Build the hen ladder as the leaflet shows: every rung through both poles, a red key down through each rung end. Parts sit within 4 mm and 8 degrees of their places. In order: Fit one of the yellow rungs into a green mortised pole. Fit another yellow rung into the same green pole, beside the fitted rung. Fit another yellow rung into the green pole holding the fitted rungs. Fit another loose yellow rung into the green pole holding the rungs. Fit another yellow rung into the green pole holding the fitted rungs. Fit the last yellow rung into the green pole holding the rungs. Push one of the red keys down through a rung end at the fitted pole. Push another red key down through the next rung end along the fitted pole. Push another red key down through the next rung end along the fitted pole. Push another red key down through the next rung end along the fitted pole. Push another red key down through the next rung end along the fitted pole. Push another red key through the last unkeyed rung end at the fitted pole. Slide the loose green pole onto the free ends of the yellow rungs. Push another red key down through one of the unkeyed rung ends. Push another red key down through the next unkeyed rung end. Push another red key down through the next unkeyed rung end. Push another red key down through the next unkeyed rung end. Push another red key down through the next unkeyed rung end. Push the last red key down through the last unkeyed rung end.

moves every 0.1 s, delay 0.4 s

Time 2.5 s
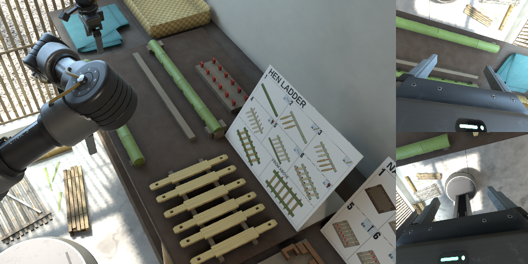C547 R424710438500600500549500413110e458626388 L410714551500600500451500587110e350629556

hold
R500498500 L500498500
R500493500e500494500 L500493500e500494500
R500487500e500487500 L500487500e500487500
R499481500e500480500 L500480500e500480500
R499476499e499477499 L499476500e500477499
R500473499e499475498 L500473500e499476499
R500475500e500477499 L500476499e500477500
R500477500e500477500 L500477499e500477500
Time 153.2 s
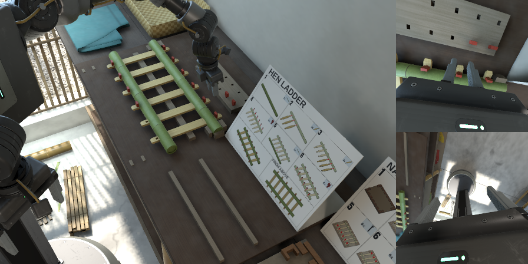C547 R427670349500600500453500412110e403585294 L520756537515599507546500411026e461649536

hold
hold
hold
L500508500
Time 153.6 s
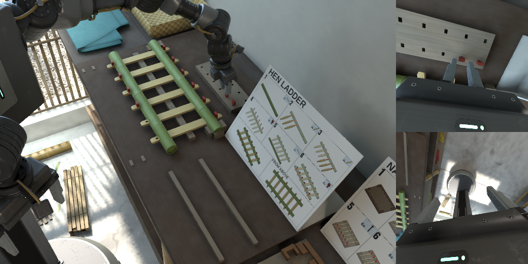C547 R427670348500600500453500412110e403585294 L526756538515599508546500411026e465652532

L500516500
L500517500
L500512500
L500506500
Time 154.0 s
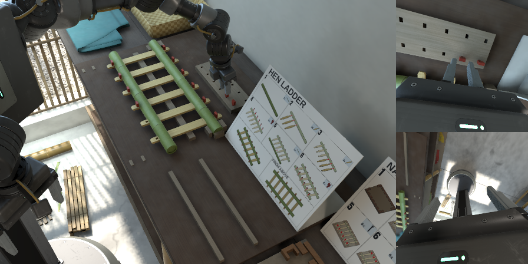C547 R427670348500600500453500412110e403585294 L526757538516598508546500411026e465653532

hold
hold
L500500499500500500474
L500500500
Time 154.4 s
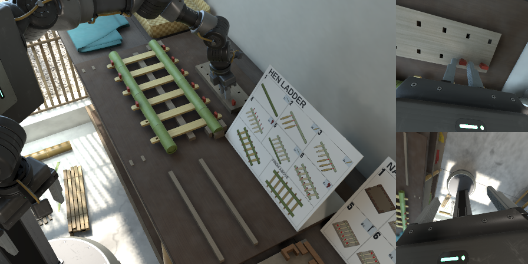C547 R427670349500600500453500412110e403585294 L526762539515598508546500411026e466657529

hold
hold
L499497500
L499487500
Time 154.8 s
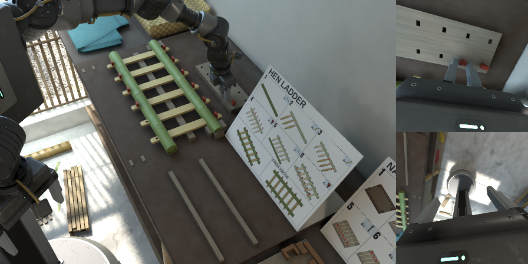C547 R427670348500600500453500412110e403585294 L526763538515598508546500411015e466657529

L499475499
L496471498
L489475495
L475485489
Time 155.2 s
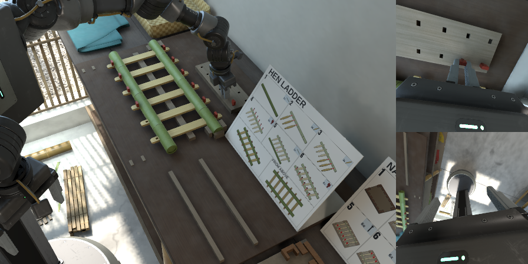C547 R427670349500600500453500412110e403585294 L526761538515598508546500411015e465656530

L461494483
L453499479
L450500478
L450500477
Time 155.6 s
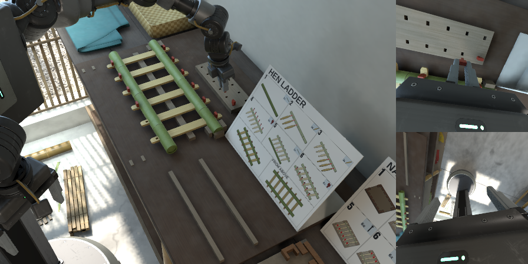C547 R427670348500600500453500412110e403585294 L521751536516598509546500411015e460647537

L451500477
L451500477
L452500477
L451500477
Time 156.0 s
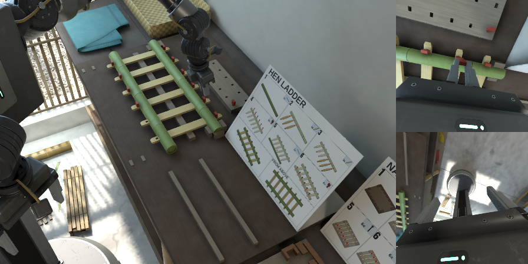C547 R427670349500600500453500412110e403585294 L502751527516598509546500411015e453638543

L451500478
L452500478
L452501478
L453502478
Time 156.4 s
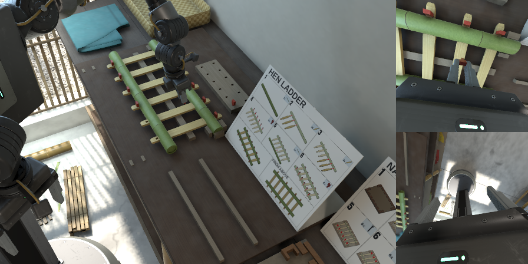C547 R427670349500600500453500412110e403585294 L482751518516598509546500411015e449634546

L457505480
L470511486
L484516493
L494512498
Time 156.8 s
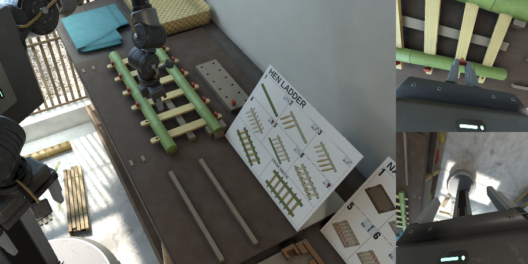C547 R427670348500600500453500412110e403585294 L462751508516598508546500411015e449634546

hold
hold
hold
L500502499
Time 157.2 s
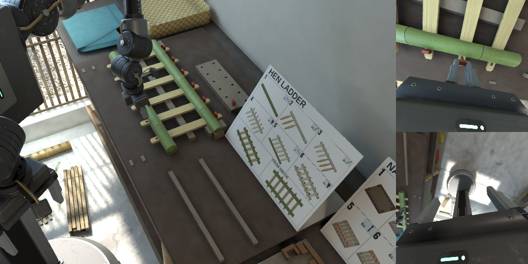C547 R427670348500600500453500412110e403585294 L454756504515598508546500411015e450640545

L501505499
L501508500
L501510500
L500513500
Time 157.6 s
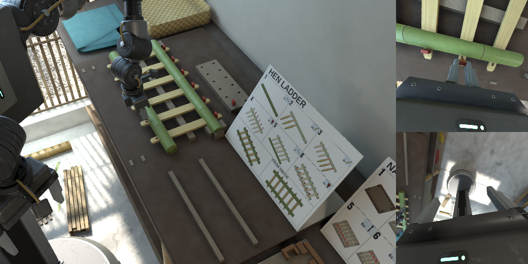C547 R427670348500600500453500412110e403585294 L454756504515598508546500411015e450640545

L499514500
L499510500
hold
hold
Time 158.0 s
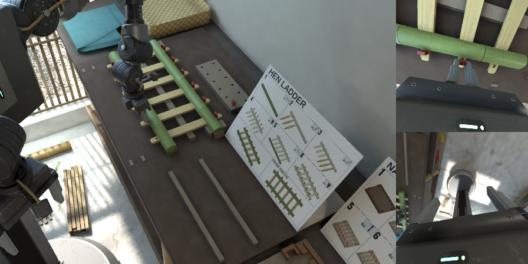C547 R427670349500600500453500412110e403585294 L454760504515598508546500411015e451644544

L500500500500500500511
hold
hold
hold
L500498500
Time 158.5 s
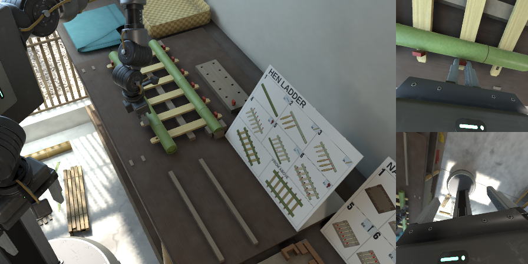C547 R427670348500600500453500412110e403585294 L454763504515598508546500411015e451646544

L500489500
L502479501
L515478504
L530485508
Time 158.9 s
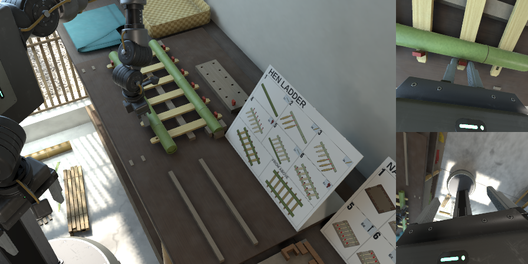C547 R427670349500600500453500412110e403585294 L454763504515598508546500411026e451646544

L543494512
L551499514
L553501515
L554501515
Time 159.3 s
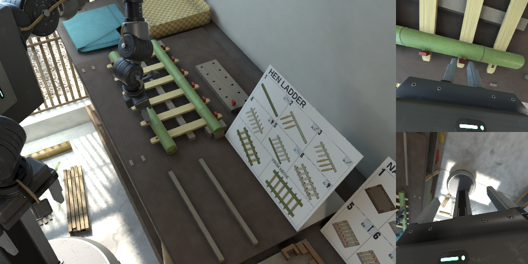C547 R427670348500600500453500412110e403585294 L458756505516598508546500411026e450639545

L553500515
L553500515
L552500515
L553501515
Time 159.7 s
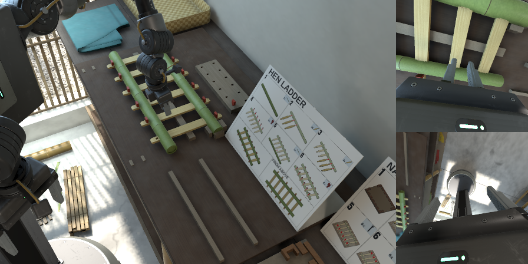C547 R427670349500600500453500412110e403585294 L478755511515599508546500411026e452639544

L553501515e517516485
L553501515
L552500514
L548500513
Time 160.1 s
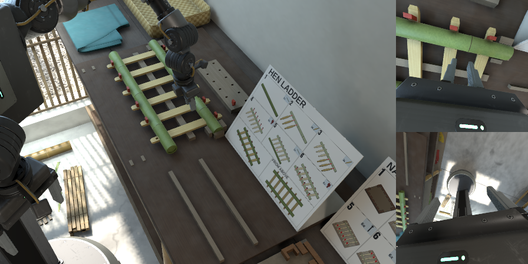C547 R427670348500600500453500412110e403585294 L500755518515599508546500411026e456644541

L540500511
L530500509
L516500505
L505500502
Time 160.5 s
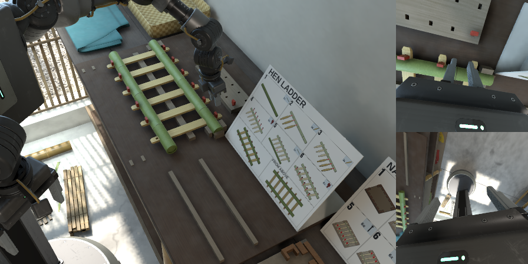C547 R427670349500600500453500412110e403585294 L521756524515599508546500411026e465652532

hold
hold
hold
L500508500
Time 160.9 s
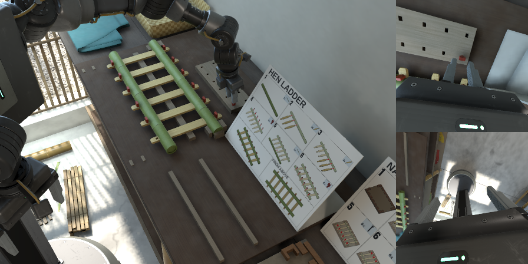C547 R427670348500600500453500412110e403585294 L532756527515599508546500411026e469655526

L501516500
L500517500
L499513500
hold
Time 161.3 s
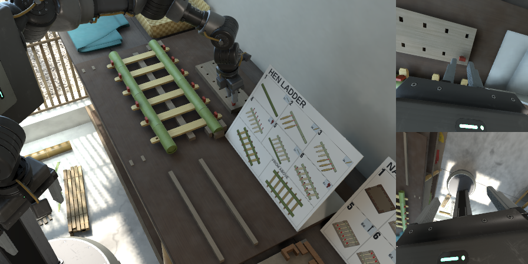C547 R427670349500600500453500412110e403585294 L532756527515598508546500411026e469656526

hold
L500499500
L500500500500500500474
hold
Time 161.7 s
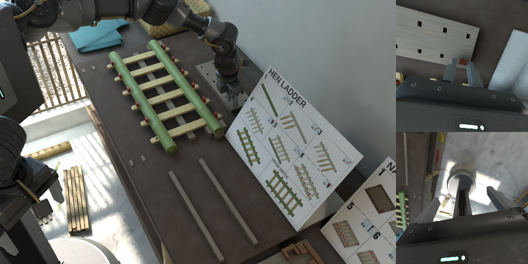C547 R427670349500600500453500412110e403585294 L532762527515598508546500411026e470659524

hold
hold
L500493500
L500480500
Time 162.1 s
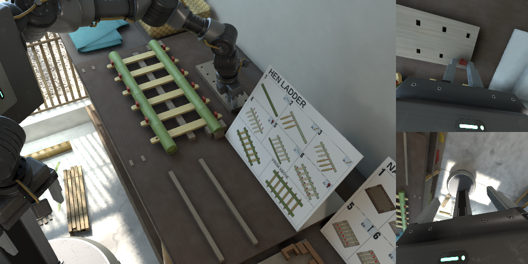C547 R427670348500600500453500412110e403585294 L532762527515598508546500411017e470659524

L498472499
L494472496
L483480490
L469490481
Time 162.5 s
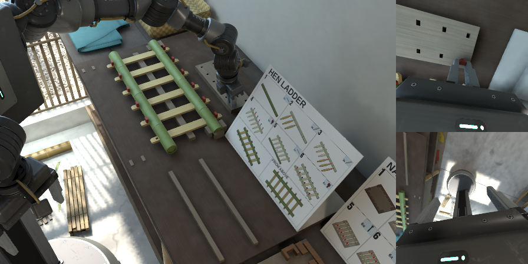C547 R427670349500600500453500412110e403585294 L532761527515598508546500411015e470657525

L459497475
L455499472
L454500472
L454501471
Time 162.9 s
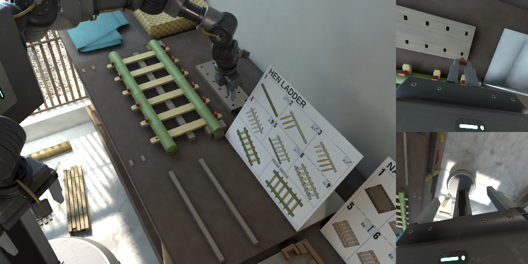C547 R427670348500600500453500412110e403585294 L527751525516598508546500411015e465650533

L454501471
L454500472
L454500471
L455500472
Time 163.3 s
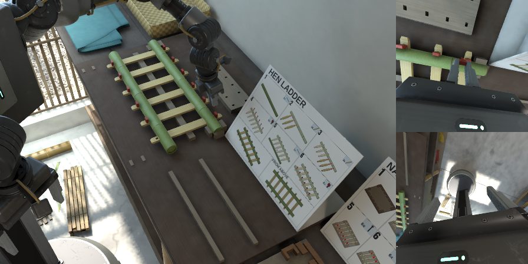C547 R427670349500600500453500412110e403585294 L509751513516598509546500411015e459645539

L454500471
L454500471
L455502472
L457503474e510518487
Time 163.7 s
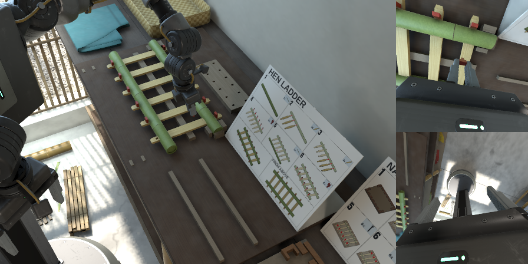C547 R427670349500600500453500412110e403585294 L491751501516598508546500411015e457645540

L465508478
L480514486
L490516494
hold
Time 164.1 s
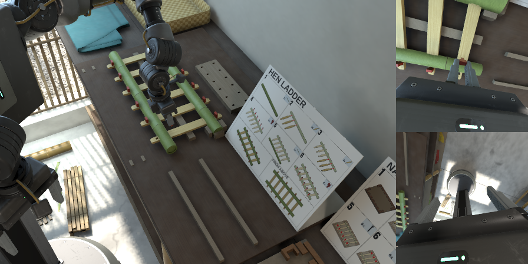C547 R427670348500600500453500412110e403585294 L472751490516598508546500411015e459651537

hold
hold
hold
hold
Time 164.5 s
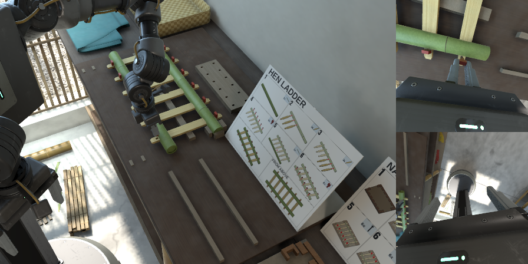C547 R427670348500600500453500412110e403585294 L464756484515598508546500411015e461656534

L500502500
L501505500
L500508500
L500510500
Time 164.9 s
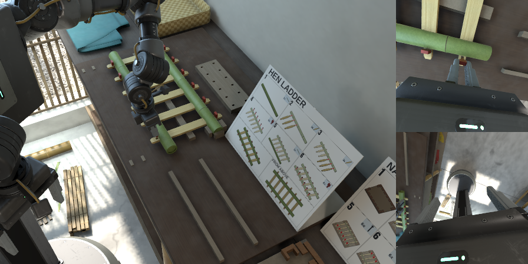C547 R427670348500600500453500412110e403585294 L464756485515598508546500411015e461656534

L500512500
L500514500
L500510500
hold
